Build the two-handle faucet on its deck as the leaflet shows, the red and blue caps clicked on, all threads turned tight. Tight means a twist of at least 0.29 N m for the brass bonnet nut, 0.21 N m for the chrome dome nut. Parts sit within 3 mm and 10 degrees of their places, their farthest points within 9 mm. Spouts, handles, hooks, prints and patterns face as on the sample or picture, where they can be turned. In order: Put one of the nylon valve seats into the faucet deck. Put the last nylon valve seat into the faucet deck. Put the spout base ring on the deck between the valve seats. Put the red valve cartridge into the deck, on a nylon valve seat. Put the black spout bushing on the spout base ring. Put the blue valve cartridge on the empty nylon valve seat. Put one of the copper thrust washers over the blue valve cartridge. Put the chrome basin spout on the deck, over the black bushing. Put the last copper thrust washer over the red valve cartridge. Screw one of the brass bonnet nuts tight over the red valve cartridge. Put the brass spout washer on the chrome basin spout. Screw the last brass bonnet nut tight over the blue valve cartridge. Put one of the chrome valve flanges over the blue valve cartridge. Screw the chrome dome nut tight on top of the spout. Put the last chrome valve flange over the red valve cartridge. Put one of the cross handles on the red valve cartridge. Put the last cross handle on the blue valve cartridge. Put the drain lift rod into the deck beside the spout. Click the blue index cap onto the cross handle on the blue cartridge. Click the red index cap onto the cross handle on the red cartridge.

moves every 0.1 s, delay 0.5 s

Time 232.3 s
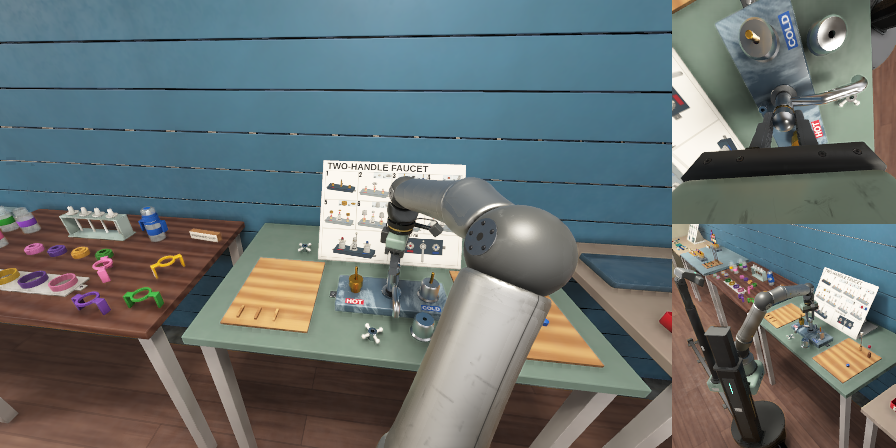C529 R542620396499600501443500418030e547541307

hold
hold
R499500500499500501510
hold
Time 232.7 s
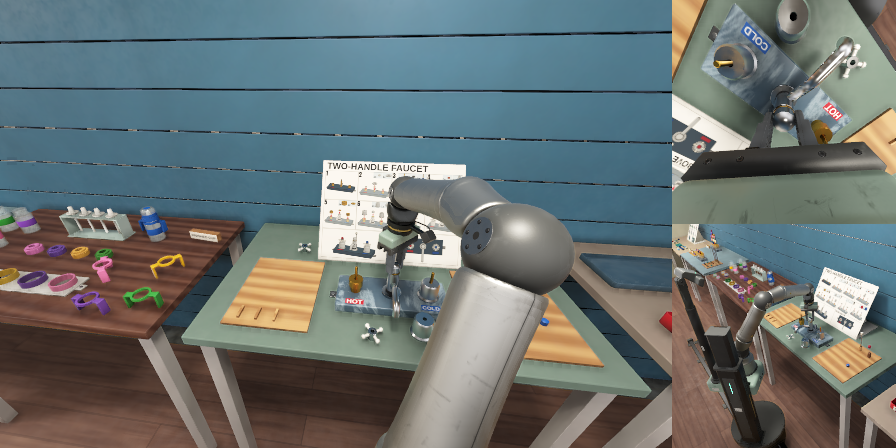C529 R542620396500600501422500437030e547541307

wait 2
R501500500500496500500
R501500500500477500500
R500500500500457500500
R500501500500448500500
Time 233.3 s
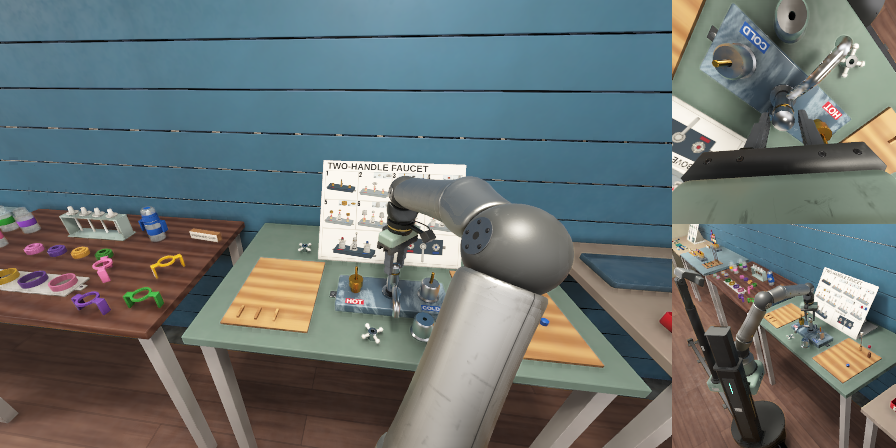C529 R541620396499600500422499437040e548541307

R500500500500446500500
R500500500500446500500
R500500500500446500500
R500500500500446501500
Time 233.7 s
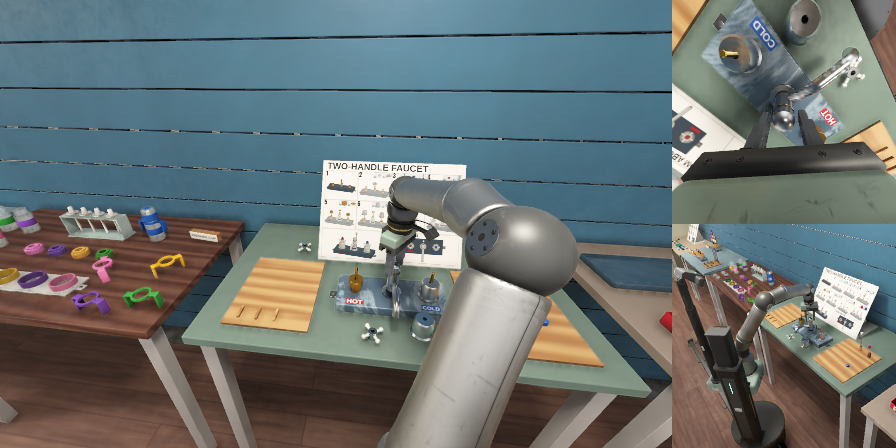C529 R541620396499600500439499421040e549542308

R500500500500446501500
R500500500501446500500
R500501500501446500500
R500501500500446500500
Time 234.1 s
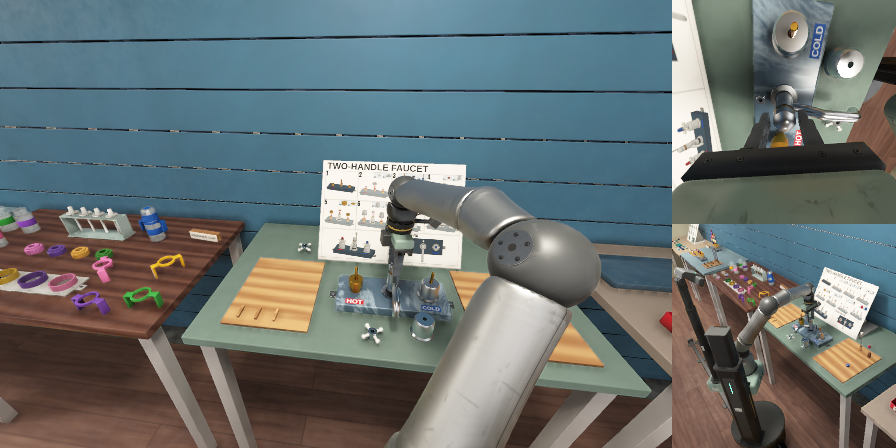C529 R541620396500600499516499401040e557546308

R500500500500446500500
R500500500500446500500
R500500500500446500500
R500500500500446500500
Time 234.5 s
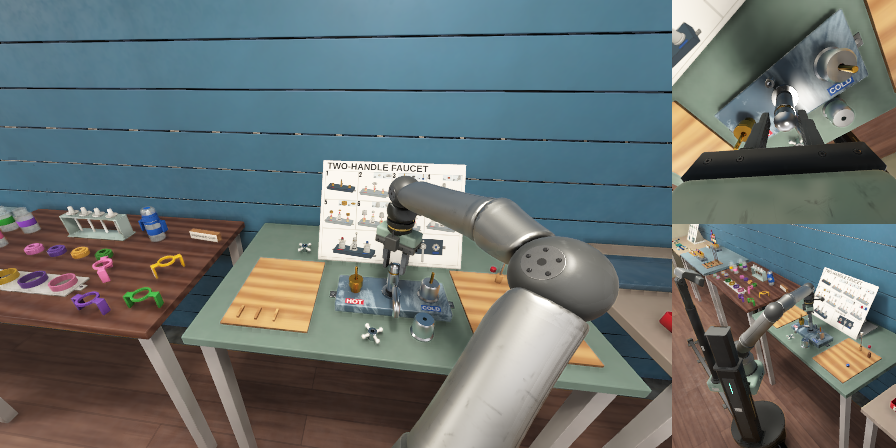C529 R541620396499600500589501454040e568554309

R500500500500446500500
R500501500500446500500e514522508
R500501500500446501500
R500500500500446501500
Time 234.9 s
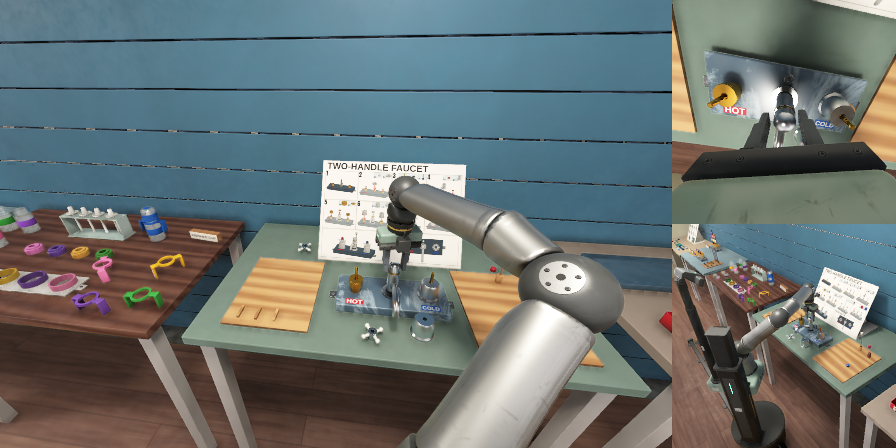C529 R541620396499600500594501533040e575562312

R500500500500446500500
R500500500501445500500
R500500500501445500500e503507503
R500500500500446500500e500502501
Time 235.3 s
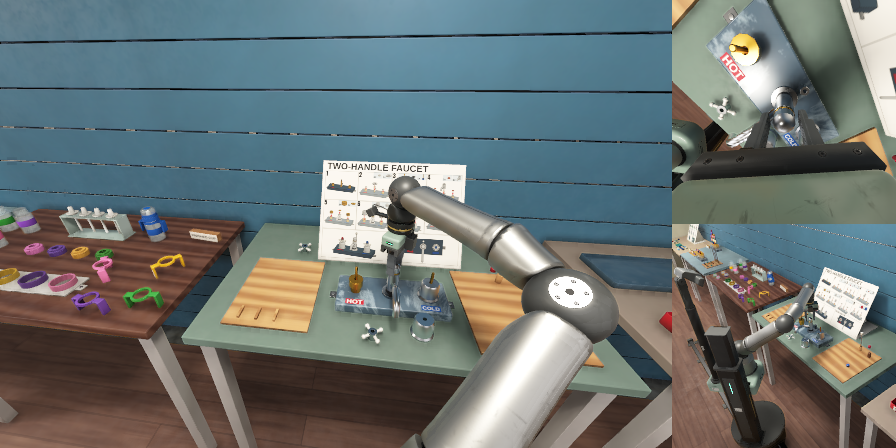C529 R541620396499600500549501587040e579569314

R499500500500450500500e499499500
R500500500500469500500
hold
R500501500500499500500
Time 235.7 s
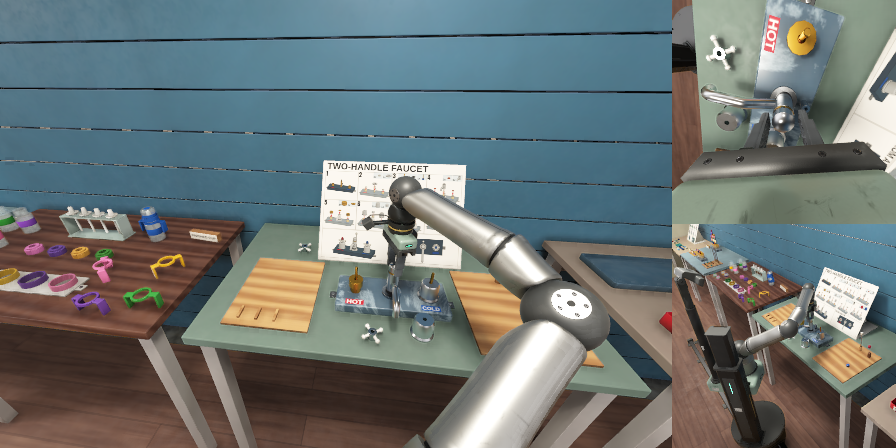C529 R542620396499600500460500591040e583577317

R500500500500500500460
R500500500
hold
hold
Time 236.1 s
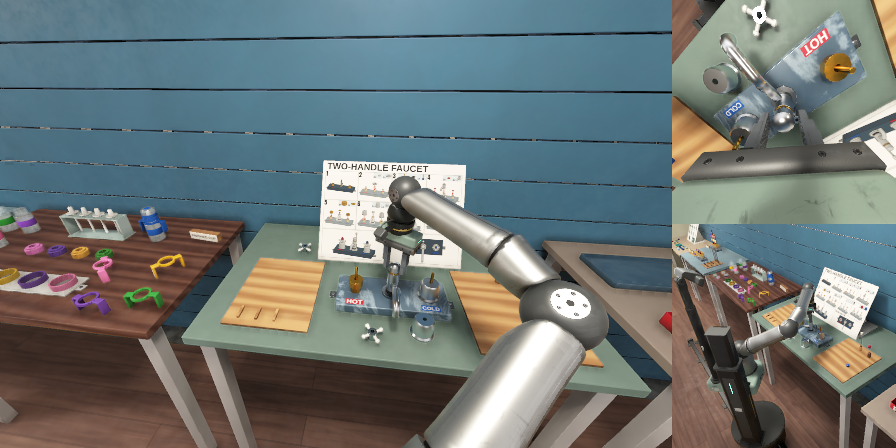C529 R541620396500600499422500563040e583577317

R499500501501504500500
R499500501500522500500
R499500501500541500500
R499500501500550500500
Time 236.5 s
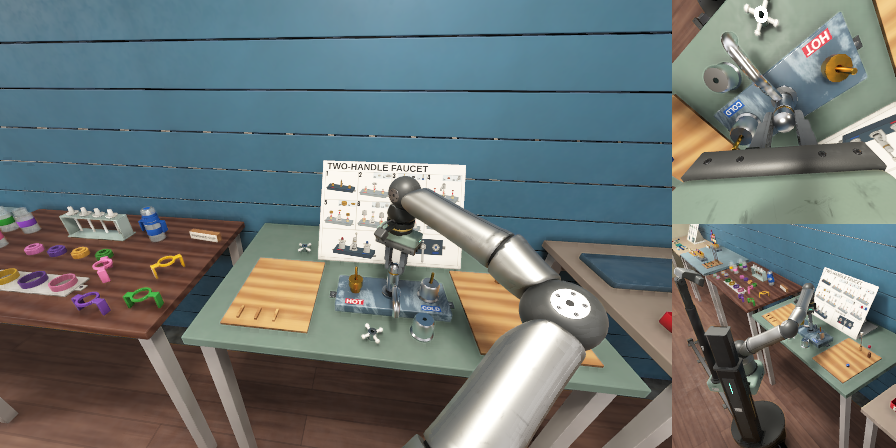C529 R542620395500600499422500562030e583577317

R499500501500552500500
R499500501500552500500
R499500501500552500500
R499500501500552500500
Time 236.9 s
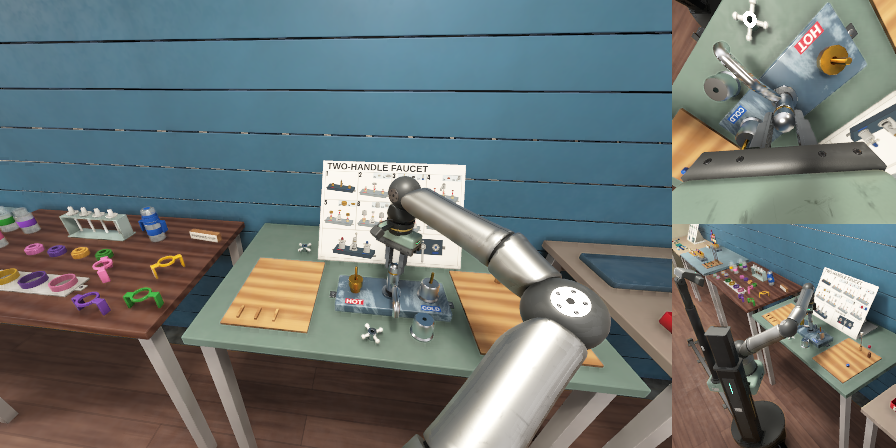C529 R542620396500600499445500584030e581574316

R499500500499552500500e487483495
R499500500499552500500
R499500500499552500500
R499500500499552500500
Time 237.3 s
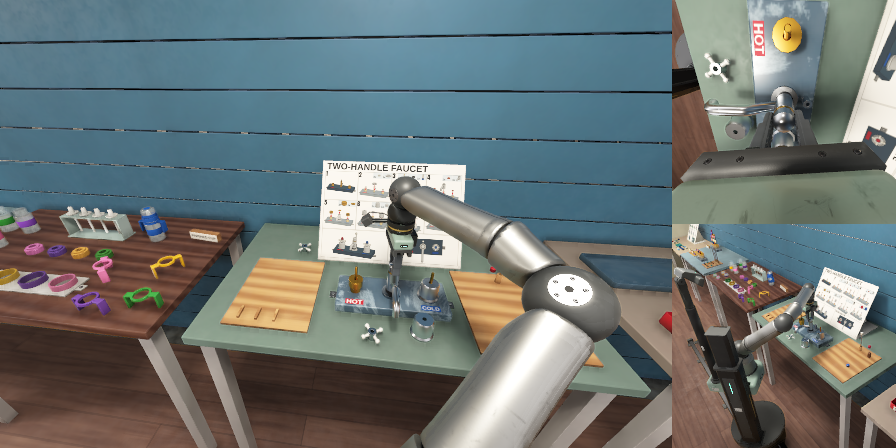C529 R542620396499600500520500598030e577565312

R499500500499552500500
R499500500499552500500
R499500500499551500500
R499500500499551500500
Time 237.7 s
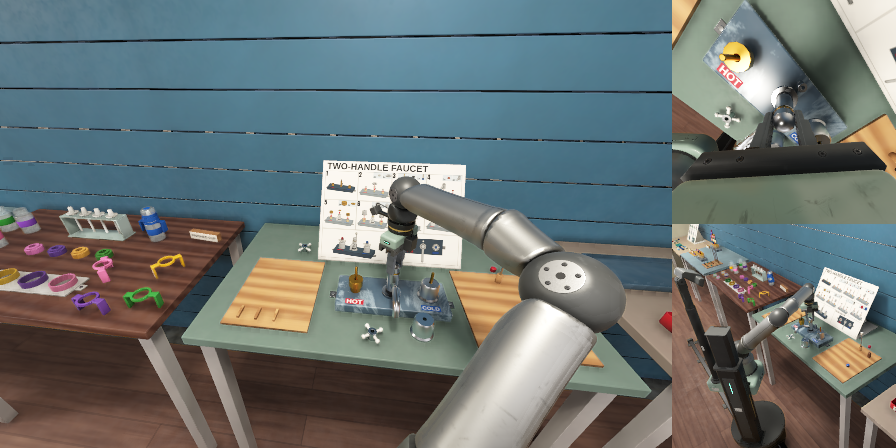C529 R542620396499600500577501564030e572559310

R499500500499551500500
R499500500499551500500
R499500500499551500500
R499500500499552500500
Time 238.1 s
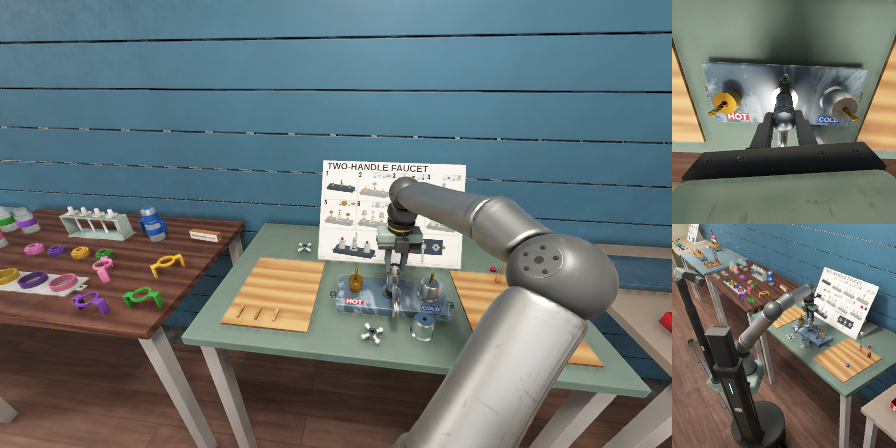C529 R542620396499600500598501481030e562550308

R499500500499548500500
R499500501499530500500
hold
hold
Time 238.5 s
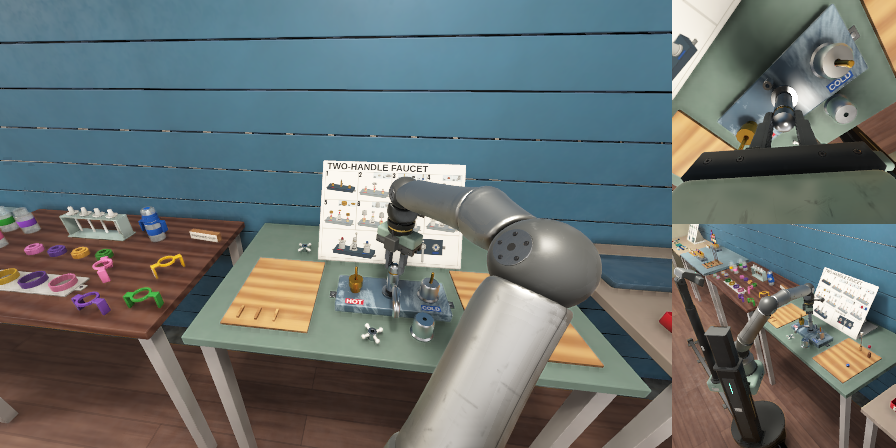C529 R542620396499600500556501417030e555545307

hold
R499500501499522500500
R499500501499546500500e493498502
R499500501499554500500e498500502
